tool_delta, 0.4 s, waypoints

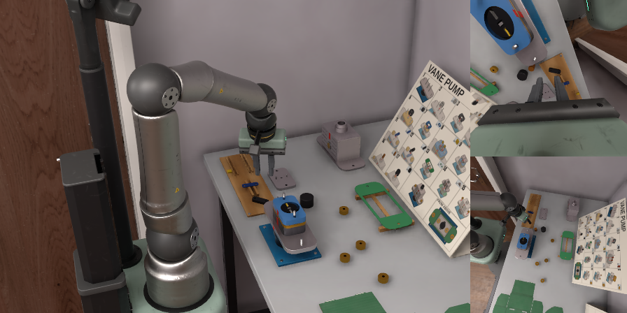R 28 987 1473, 3 99 17, -99 0 14, 23. Base. Camera 1993, -3 54 84, 100 5 0

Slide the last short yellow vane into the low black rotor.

R442540523512481545500 B500500500
